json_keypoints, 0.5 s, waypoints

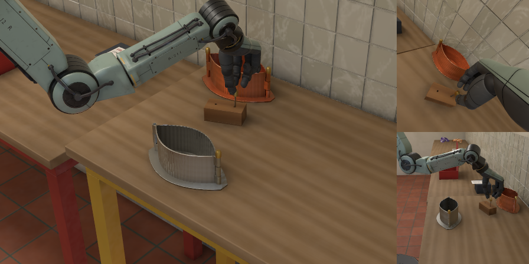R 700 76 110, 0 0 -100, 81 58 0, 20, tips 19 36 149, 31 74 150, 8 77 149, -13 48 80. Camera 45 -1173 928, 33 76 -56, 91 -42 -3
{"arm": {"points": [700.0, 76.5, 229.6, 683.8, 64.7, 109.6, 716.3, 88.0, 109.6], "thumb": [19.2, 36.1, 148.7], "index": [30.9, 73.8, 150.3], "middle": [7.7, 76.6, 149.5], "ring": [-13.4, 48.2, 79.6]}}

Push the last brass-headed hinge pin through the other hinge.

{"arm": {"points": [698.9, 78.0, 212.6, 689.2, 70.7, 92.6, 708.5, 84.8, 92.6], "thumb": [19.4, 43.7, 148.7], "index": [31.0, 62.4, 149.4], "middle": [7.9, 68.9, 149.5], "ring": [-13.4, 48.2, 79.7]}}
